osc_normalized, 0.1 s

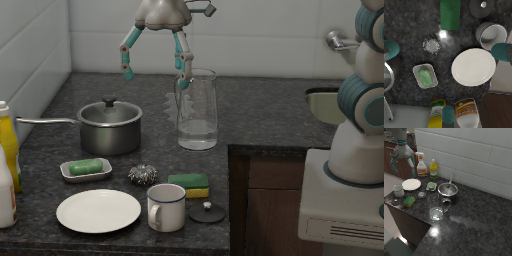R 483 94 305, 0 1 -100, 20 98 1, 137, tips 0 -83 179, 66 38 179, -65 38 179. Camera 135 1433 763, 19 -90 -39, -98 -21 2

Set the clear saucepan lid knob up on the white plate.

[0.092, -0.108, -0.027, -0.005, -0.001, -0.056, -0.28, 0.000, 0.014, 0.000, -0.027, -0.012, 0.000, 0.021, -0.012, 0.000]
